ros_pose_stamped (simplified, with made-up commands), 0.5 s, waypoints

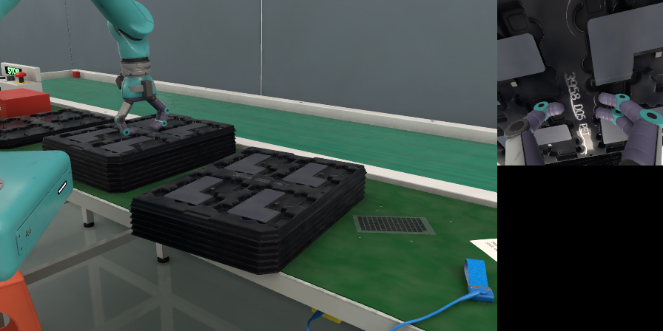R 261 446 60, 5 1 -100, 80 60 5, 39, tips 0 -27 108, 10 29 110, -10 26 108. Camera 395 -621 325, 8 95 -31, 100 -8 0
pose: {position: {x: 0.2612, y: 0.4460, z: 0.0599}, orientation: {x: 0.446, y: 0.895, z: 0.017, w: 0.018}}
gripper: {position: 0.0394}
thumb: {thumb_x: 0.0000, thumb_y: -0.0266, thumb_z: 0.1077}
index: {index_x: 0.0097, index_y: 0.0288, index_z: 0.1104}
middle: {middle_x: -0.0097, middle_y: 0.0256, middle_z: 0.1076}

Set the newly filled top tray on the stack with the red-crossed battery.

pose: {position: {x: 0.2455, y: 0.4111, z: 0.1261}, orientation: {x: 0.445, y: 0.895, z: 0.013, w: 0.013}}
gripper: {position: 0.0466}
thumb: {thumb_x: 0.0000, thumb_y: -0.0312, thumb_z: 0.1083}
index: {index_x: 0.0097, index_y: 0.0302, index_z: 0.1094}
middle: {middle_x: -0.0097, middle_y: 0.0300, middle_z: 0.1089}
